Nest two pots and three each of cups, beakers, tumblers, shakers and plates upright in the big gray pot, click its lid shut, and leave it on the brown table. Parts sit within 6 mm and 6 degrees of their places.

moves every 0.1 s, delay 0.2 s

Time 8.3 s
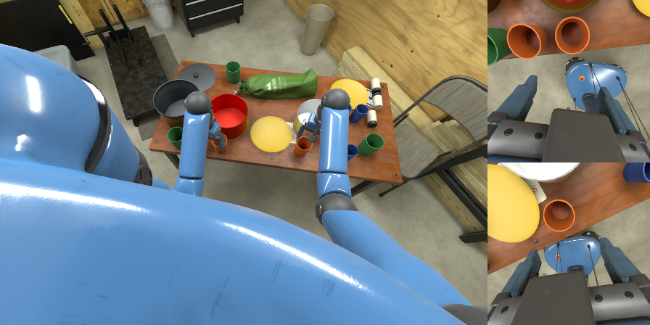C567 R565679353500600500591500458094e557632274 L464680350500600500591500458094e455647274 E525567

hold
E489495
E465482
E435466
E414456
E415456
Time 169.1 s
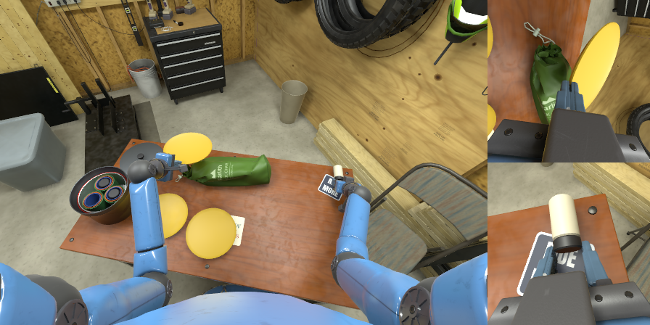C554 R610712378511573568599500484041e567645271 L431668372515573567516432572002e440649259 E500554

R500467500 L500499468500499500500
R497454499501501501500 L500499455500498500500
R491443500500502504500 L500500449501498500500
R483439500499503507500 L500501451501498500500
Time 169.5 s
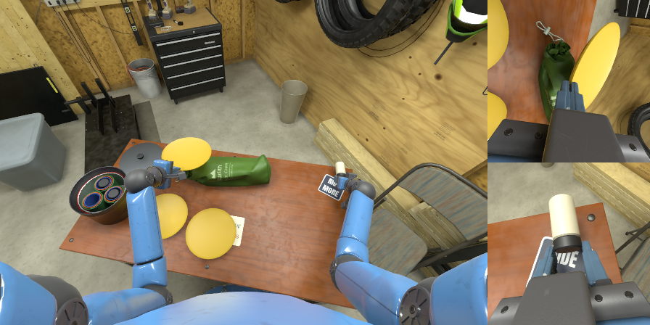C554 R610702378511573567599500484041e566646269 L430668362514573566515432572002e441650252 E500554

R470442501498506512500 L500501464
R457451502496509517500 L500500479
R445464503494511522500 L499500491
R436475502493513525500
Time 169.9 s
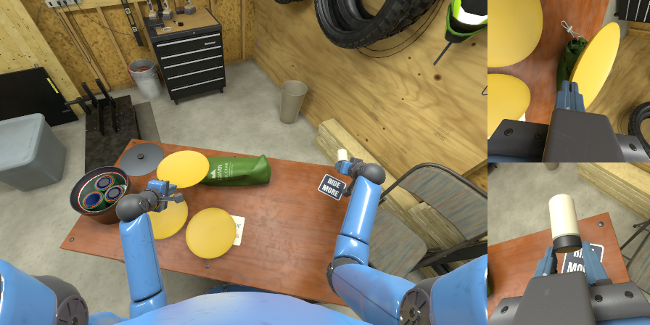C554 R599677378506576565596513476041e563646269 L431668344512573567513432572002e447650234 E500554

R432484502492514527500
R430489501491515527500
R429492500489516527500
R428492500488516526500
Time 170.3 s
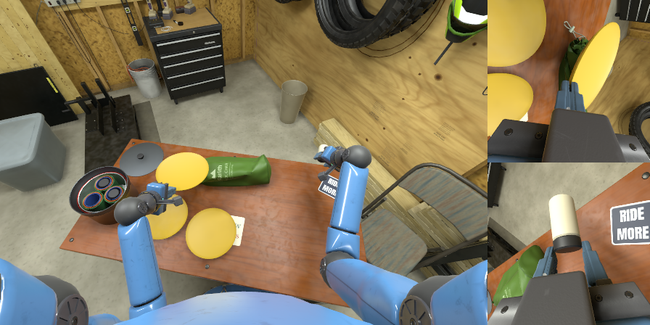C554 R568667378486583554575545451041e559646273 L431669342512573567513432572002e448650231 E500554

R428492501487516526500
R429492501485516525500
R429491501484515524500
R429491501484515524500
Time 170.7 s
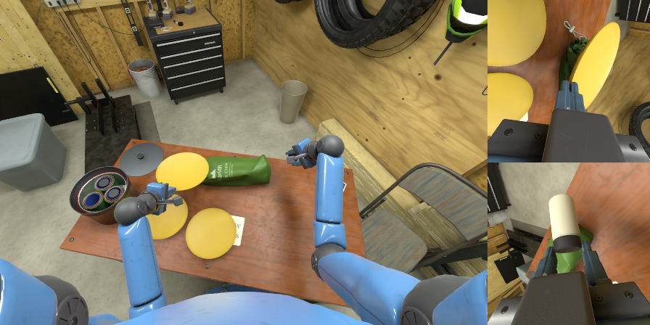C554 R541664378469584545545554429041e555644277 L431669343512573567513432572002e448650231 E500554

R429491501483516523500
R429491500481516522500
R429490500480515522500
R430490500480514521500
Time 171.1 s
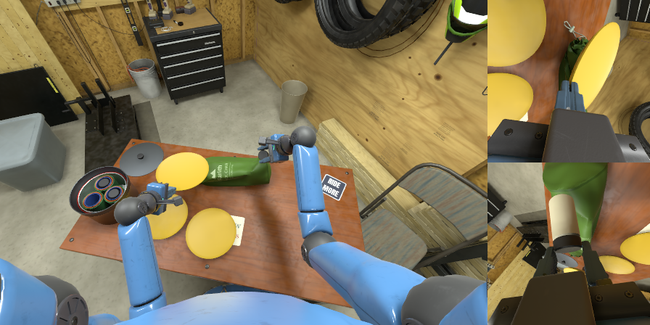C554 R510661378450580533508542410041e548642283 L431669343512573567513432572002e448650231 E500554

R437491501481512518500
R446492500483511515500
R462493500488508511500
R477495500493504507500
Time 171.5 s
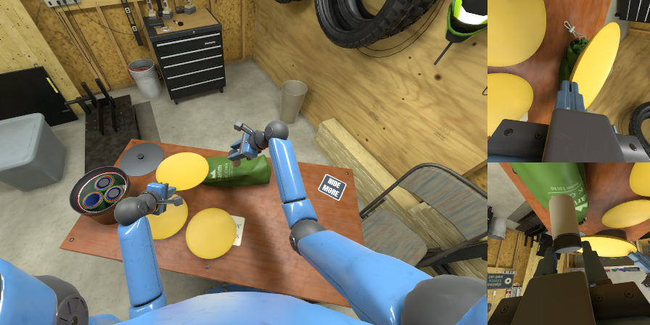C554 R482657378434572521481512402041e541637290 L431669343512573567513432572002e448650231 E500554

R490498500497502504500
R497499500499501501500
hold
hold
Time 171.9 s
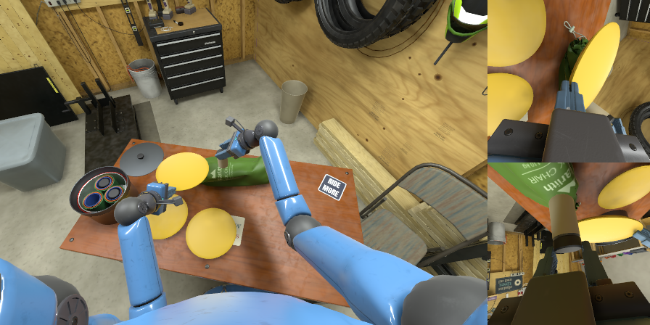C554 R473656378429568519475500403041e537635293 L431669343512573567513432572002e448650231 E500554

hold
B500504503
B499511507
B499520512
B498527516
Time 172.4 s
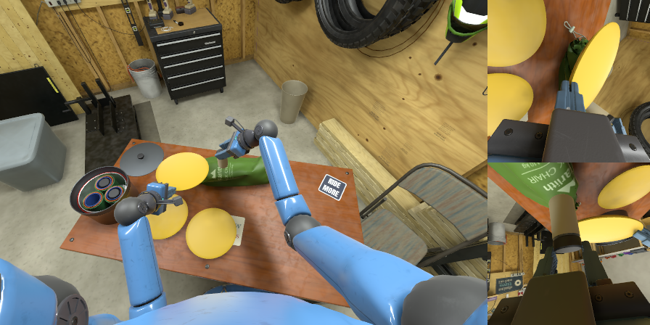C554 R473656378429568519475500403041e536635293 L430668343512573567513432572002e447650231 E500554

B498534520
B497540524
B497546527
B496550529
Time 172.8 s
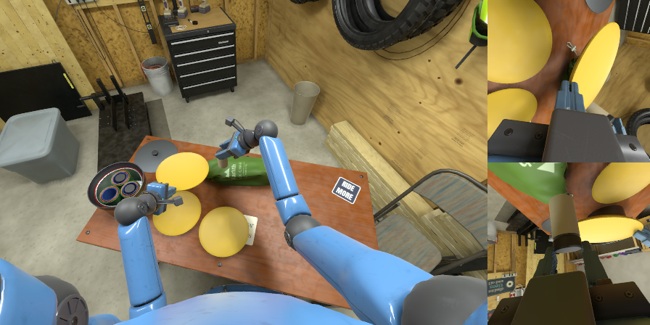C554 R473656378429568519475500403041e536635292 L430668343512573567513432572002e447650231 E500554

B496552532
B496554533
B496555533
B496555533
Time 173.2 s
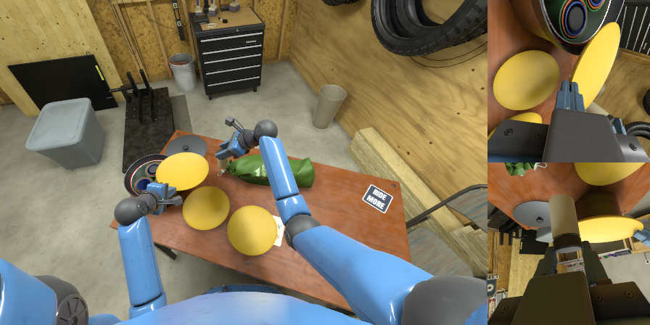C554 R473656378429568519475500403041e537635292 L431669342512573567513432572002e448650231 E500554

B496553532
B496551530
B496547528
B497542525
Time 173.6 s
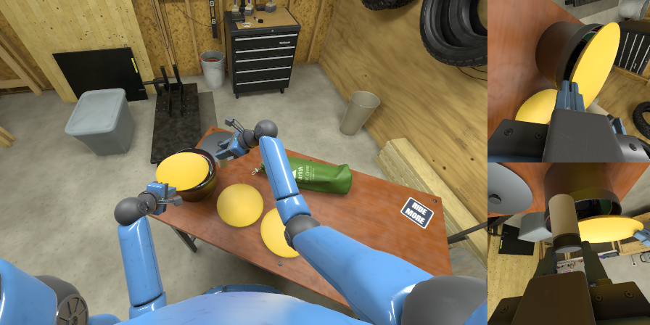C554 R473656378430569519475500403041e537635292 L431669342512573567513432572002e448650231 E500554

B498535522
B498529518
L503499500 B499521513
B499514508
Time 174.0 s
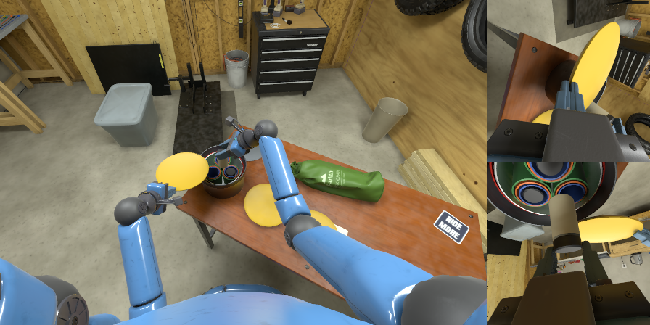C554 R473656378430569519475500403041e538635293 L431669343512573567513432572002e449650231 E500554

hold
hold
hold
hold
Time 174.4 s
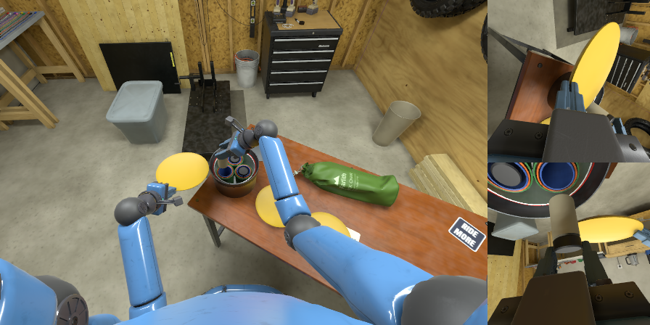C554 R473656378430569519475500403041e538635293 L431669343512573567513432572002e449650231 E500554

hold
hold
hold
hold
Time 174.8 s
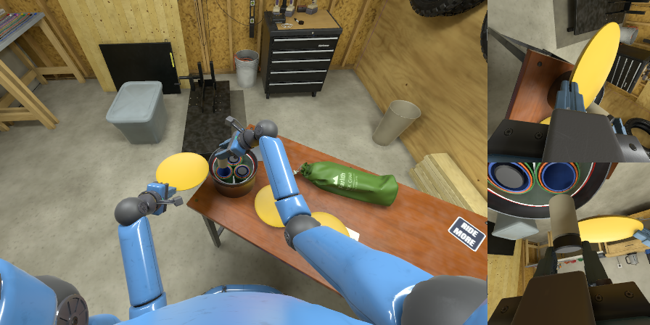C554 R473656378429568519475500403041e537635293 L431669343512573567513432572002e448650231 E500554

hold
R502506499
R503515499
R502525499499499500500
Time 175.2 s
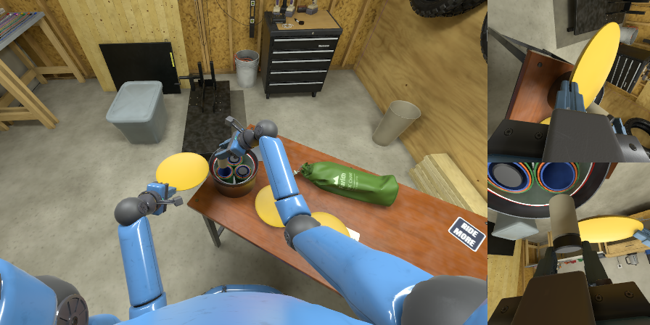C554 R473656378429568519475500403041e537635293 L431669343512573567513432572002e448650231 E500554

R500532499
R500534499
R501532499
R501530500
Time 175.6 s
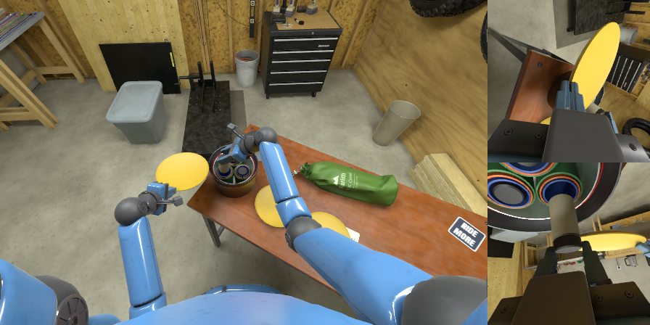C554 R474668378429569517476499403041e538636291 L431669343512573567513432572002e448650231 E500554

R500529500
R499524499
R499517499500500500510
R500510499500500500506
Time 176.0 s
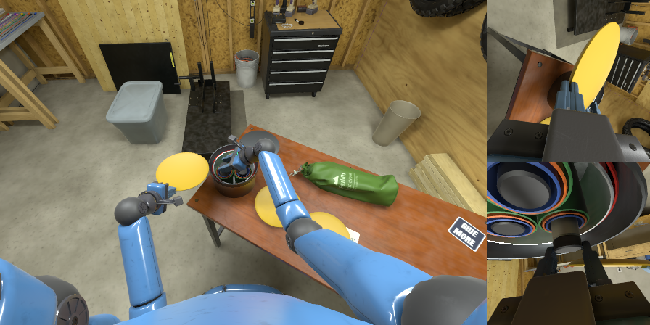C554 R474680378429569517476499403041e538636291 L431669343512573567513432572002e448650231 E500554

R501504500
hold
R500500500
hold
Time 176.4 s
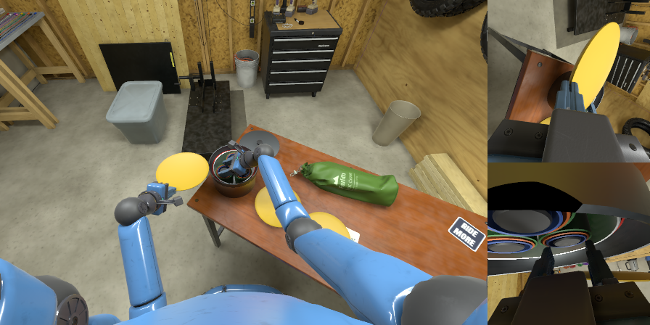C554 R474686378429568517476499403047e538636291 L431669343512573567513432572002e448650231 E500554

hold
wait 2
R500492499
R501484499501500499500
R504474497502499498500
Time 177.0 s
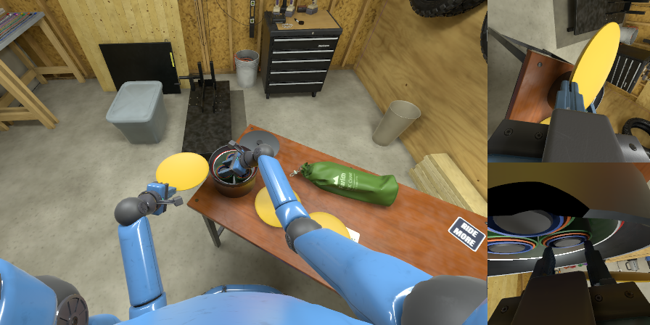C554 R473686378429568517476499403047e538636291 L431669343512573567513432572002e448650231 E500554

R509468492503496495469 L501499500
R525476479509487487500 L507496502500502500500
R541490466514479480500 L515493506500504500500
R551503459515473476500 L529493513500507500500
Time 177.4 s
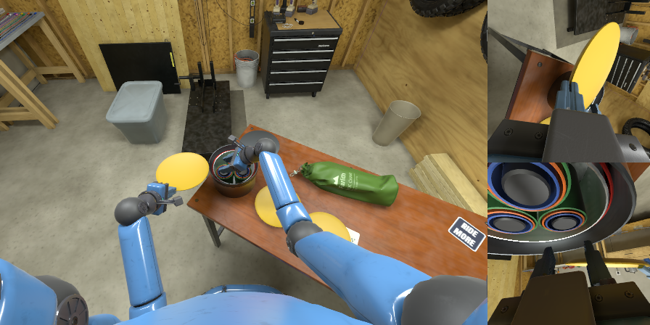C554 R476675376432571518478503402047e538638289 L431669343512573567513432572002e448650231 E500554

R555511456514470475500 L543494519499510500500
R555515456511468475500 L554497524499513500500
R554516456509467475500 L560499527500515500500
R555516456507466475500 L557500526501515500500
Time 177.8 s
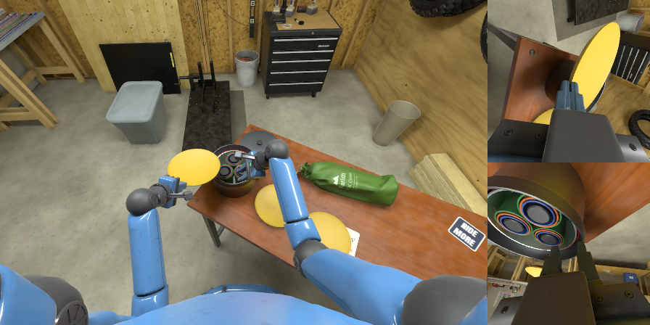C554 R496675360452587514520526406020e543644277 L443666348519574565521433571002e445650237 E500554

R555515456504465475500 L549501522501513499500
R555515455501464476500 L535503515501509499500
R555515455499464477500 L521505508501505499500
R554518455496465478500 L509503503
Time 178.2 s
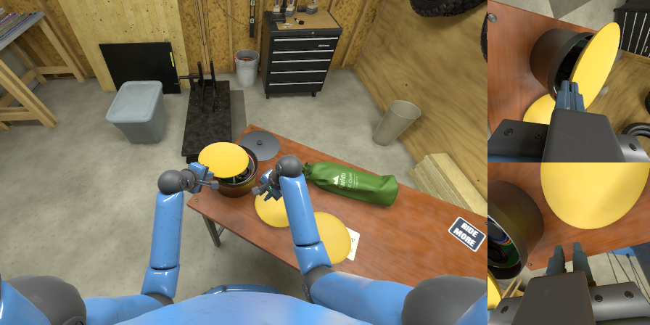C554 R520681341481598508571519432016e548649262 L467667359531574559536433565002e444650249 E500554

R551523458494467479500 L502500500500501500500
R542529466493473483500
R531532475494480488500 L499500500
R517527486496488493500
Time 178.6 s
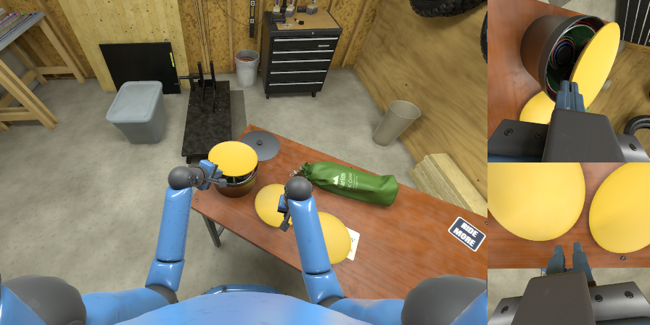C554 R543689322511599502597490477016e551650245 L473668362534574558538433563002e445650253 E500554

R507519494498495496500
R502509498
R500503499
hold
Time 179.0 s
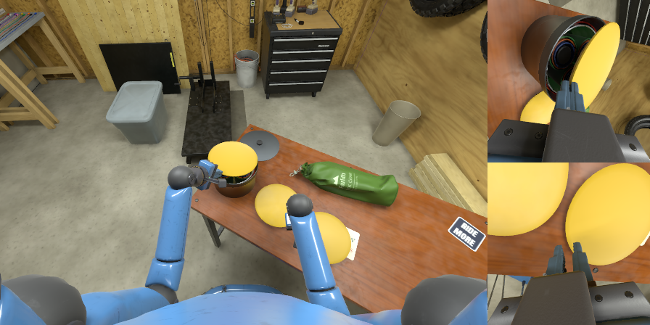C554 R552700315522597500597478498016e553650237 L473668362534574558539433563002e445650253 E500554

hold
L500506500
L500512501
L500516501501500499500
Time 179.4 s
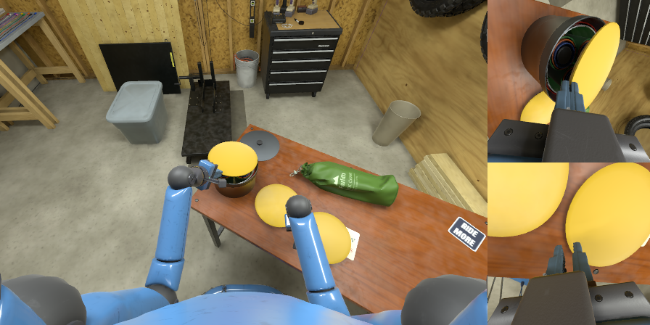C554 R552701315523597500597477498016e553650237 L473668362534574558539433563002e445650253 E500554

L500516501
L500513501499500500500
L500509501497500502500
L501506500493500505500
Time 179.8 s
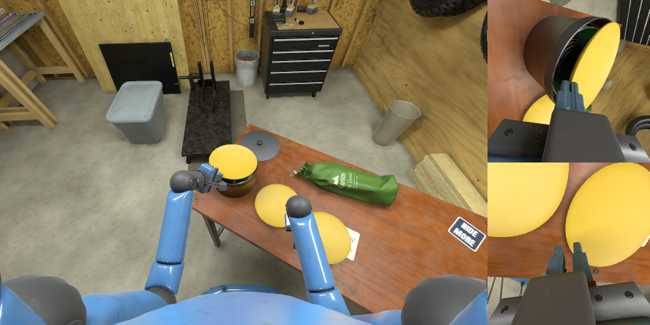C554 R552701315523597500597477498016e553650237 L473675362535574558538433563002e445650251 E500554

L500504499488500507500
L499505498483500510500
L499505498479500513500
L499504498480500513500
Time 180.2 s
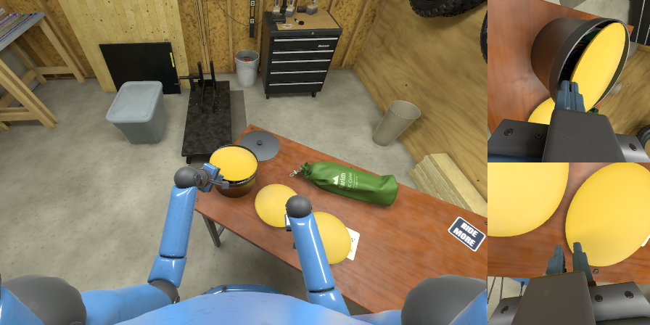C554 R552701315523597500597477498016e553650237 L473678363530581550542441569002e445650256 E500554

L499503499482500511500
L500502499487500507500
L500501499492500505511
hold
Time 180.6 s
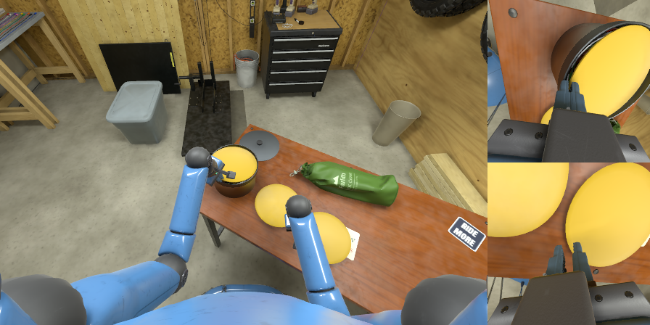C554 R552701315523597500597477498016e553650237 L472680362515596525550471582004e449646271 E500554

L499500499498500501500
hold
hold
hold
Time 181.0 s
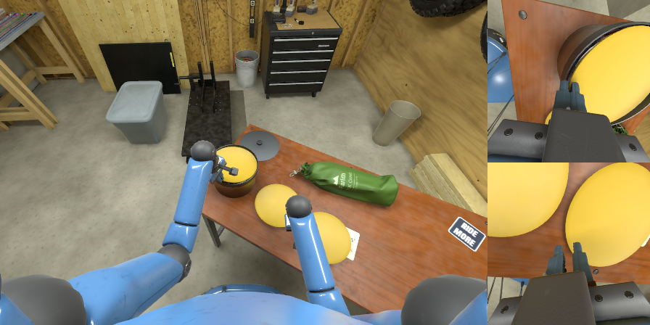C554 R552701315523597500597477498016e553650237 L472680362511598519550478584004e450644275 E500554

hold
hold
R501505500
R503513500
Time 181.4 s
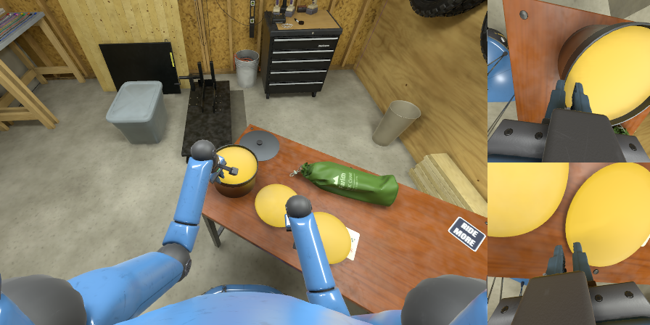C554 R552701315523597500597477498016e553650237 L472680361511598518551479584015e450644276 E500554

R505521500
R506525500
R505522500500500501500
R504516500500500501484
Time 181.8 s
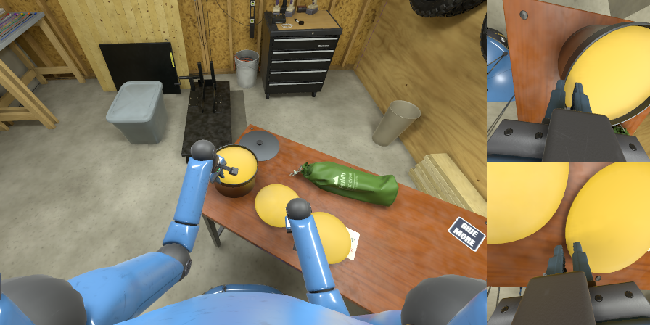C554 R554708315523597499597477498016e553650237 L472680362511598518551479584015e450644276 E500554

R502509500
R501504499
hold
hold
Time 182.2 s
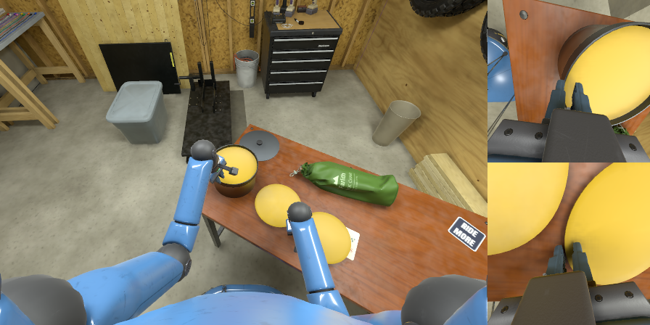C554 R555714315522598499598478498016e553650237 L472680362511598518551479584015e450644276 E500554

hold
hold
hold
hold
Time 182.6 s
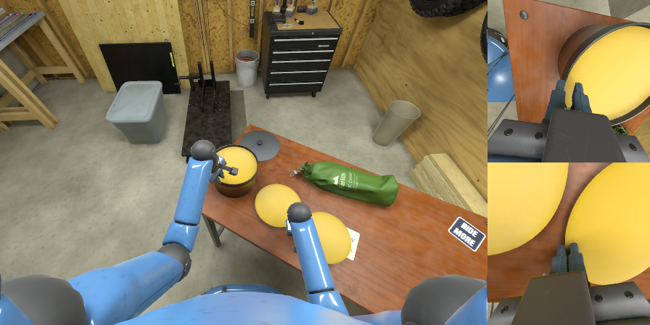C554 R555714315523597499597477498007e553650237 L472680362511598518551479584015e451644276 E500554

R500498500500500496500
R500494500500500489500
R500489500499500480500
R500483500499500473500
R499479501499499472500
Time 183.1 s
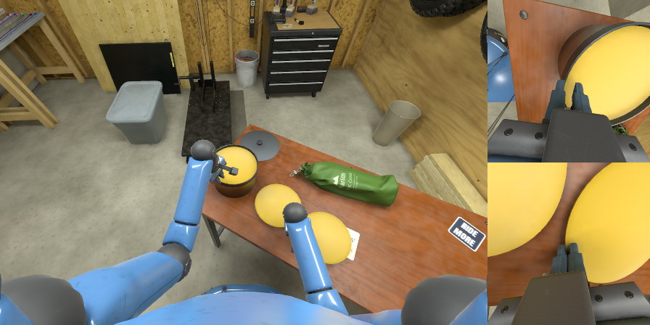C554 R555713315532595499595468498006e553650238 L472680362511598518551479584015e450644276 E500554

R498478501500499477500
R499469501500500487500
R500458502501499496500 L501499500
R500447508506495500500 L501493499
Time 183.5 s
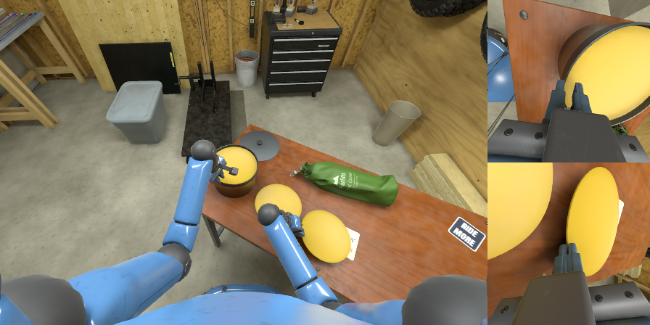C554 R555703315568573499573432499001e551650245 L472680361511598518551479584015e451644275 E500554

R500440516510490501500 L501486499
R500441528507487502500 L503481498500502500500
R500449540500484503500 L509482495500506500500
R499463553492481503500 L523492488499515500500
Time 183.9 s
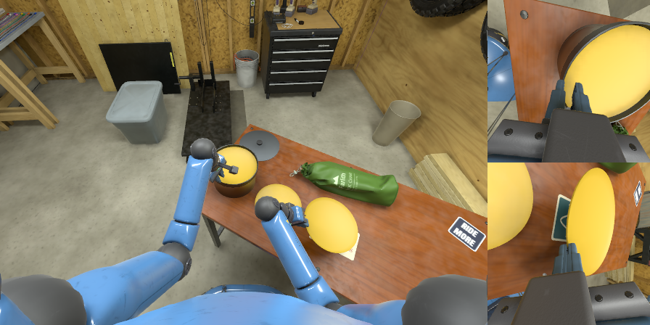C554 R555682319567573511574432499001e552650243 L472677362511598518551479584015e451644276 E500554

R499476561488478502500 L537505481499524501500
R499487566492475501500 L548514475500530500500
R498494569499472501500 L554519471500533499500
R498498570503471500500 L551528472500531499500
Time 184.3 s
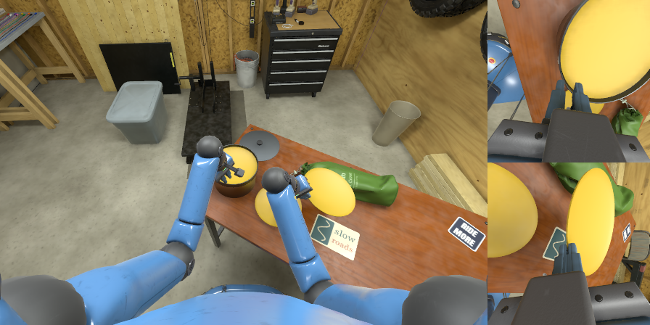C554 R554666341559578521574438526001e546649259 L482673356514598515568480571015e453644276 E500554

R497499569504471498500 L544539476501527498500
R497502562505474497500 L530544484501519498500
R497505553505478496500 L516543491500511499500
R497508535504485497500 L506533496
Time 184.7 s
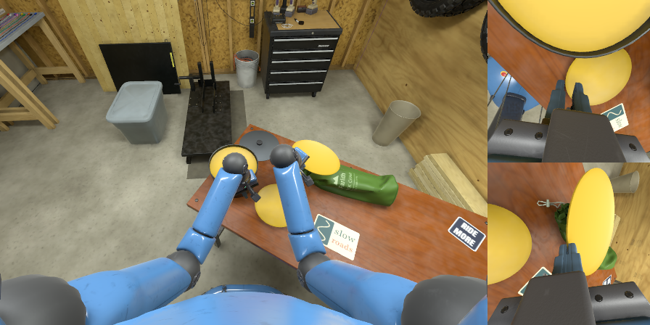C554 R553664375543577547553437556001e545645275 L505689344521598507593478530015e457645270 E500554

R498509519503492498500 L502520499500501499500
R499507506 L500509499
R500502500501499500500
hold
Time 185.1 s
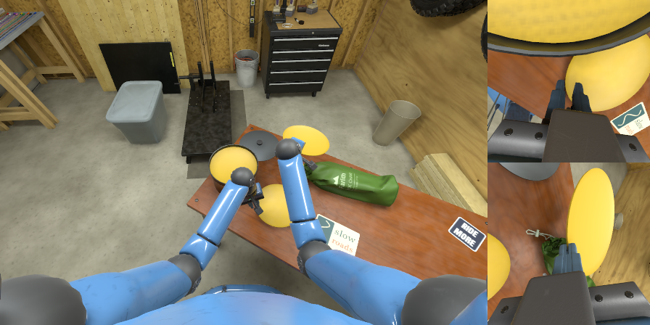C554 R552668388536573557539432562001e545644278 L509701342522597505595478523015e458646269 E500554

hold
hold
hold
R499500500
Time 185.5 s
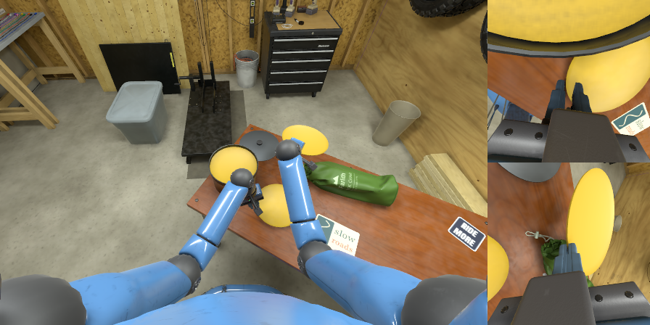C554 R552668388536573558539432562001e545644278 L508701343522597505595477523015e458646269 E500554

R499500500 L500499500
hold
hold
hold
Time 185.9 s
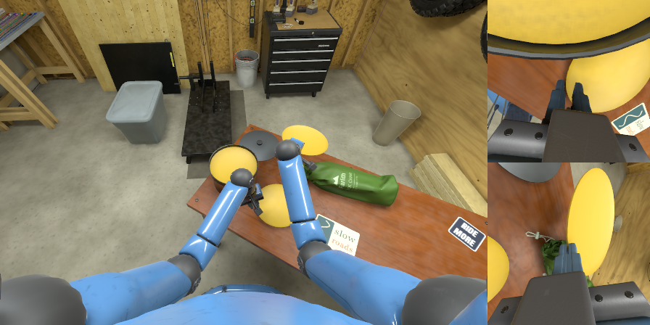C554 R552668388536573558539432562001e545644278 L508701343522597505595477524015e458646269 E500554

L502506500
L503513500
L505521501
L506525502
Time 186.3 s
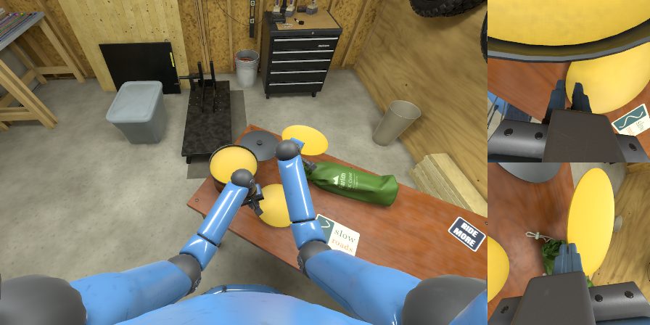C554 R552668388536573558539432562001e545644278 L509703343522597505595477524015e458646269 E500554

L505522501
L503515500501500500485
L502509500
L501504500
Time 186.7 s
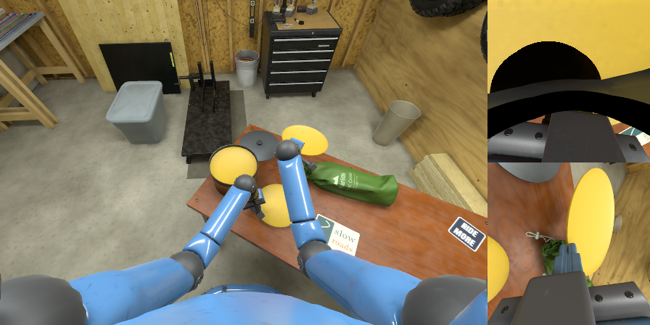C554 R552668388536573558539432562001e545644278 L511713343522597505595478524015e459645271 E500554

hold
hold
hold
hold
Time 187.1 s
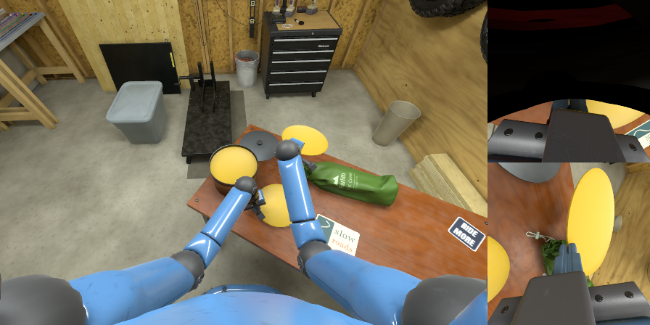C554 R552668389536573558539432562001e546644278 L512714344522597506594477523007e460645271 E500554

hold
L500498499501500496500
L500494499502500489500
L500489499504500480500
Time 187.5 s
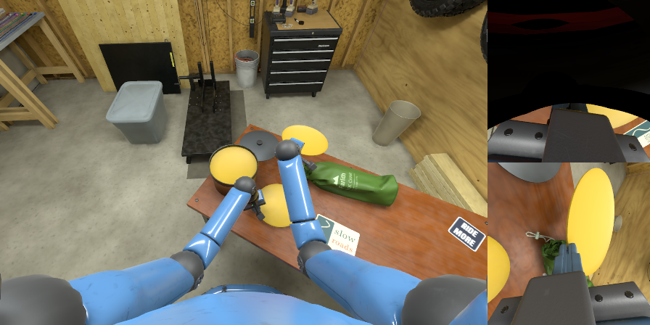C554 R552668388536573558539432562001e545644278 L512714343526596507594473523006e459645270 E500554

L499483500507500472500
L499479500507500472500
L498475500506500478500
L498466500503500488500
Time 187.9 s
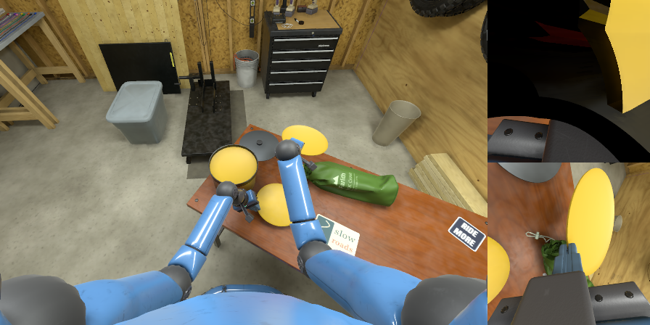C554 R552668388535573558539432562001e545644278 L512708343555583513580444520003e452648263 E500554

L497454499501499495500
L490445497
R499499499 L479441495500497500500
R493496497500499500500 L465445492500495501500
